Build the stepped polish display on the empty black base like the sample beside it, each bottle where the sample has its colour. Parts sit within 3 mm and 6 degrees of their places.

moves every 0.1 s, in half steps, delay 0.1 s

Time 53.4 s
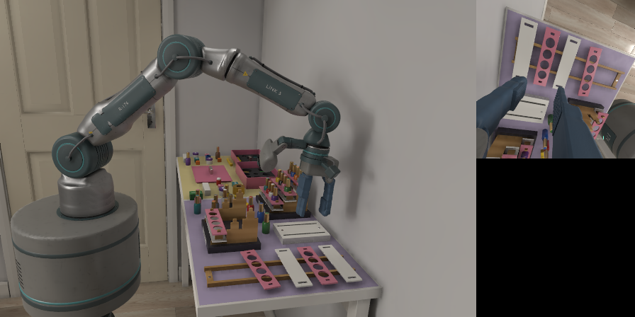C515 R547596468487599498403487479050e467503487

R580566470
R560576477
R537574487
R517564493
R506544498
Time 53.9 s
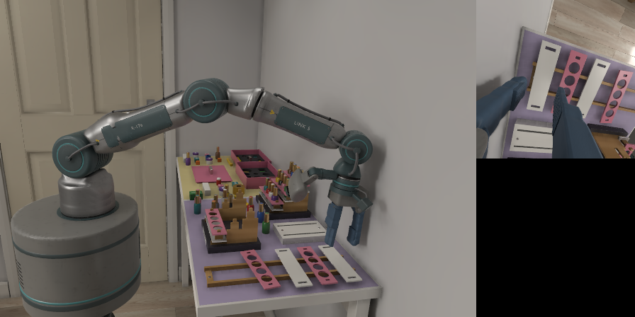C515 R561613463487599498403487479050e478523483

R500526500
R498510500
hold
hold
hold
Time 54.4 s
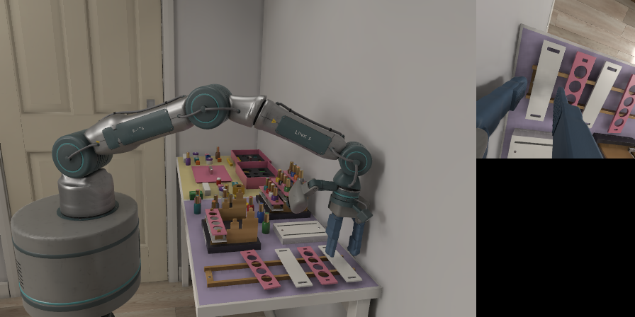C515 R562618462488599497403488479050e480526483

hold
R498512502
R498528502
R496532502502498500500
R498520500
R500512500
R500512502
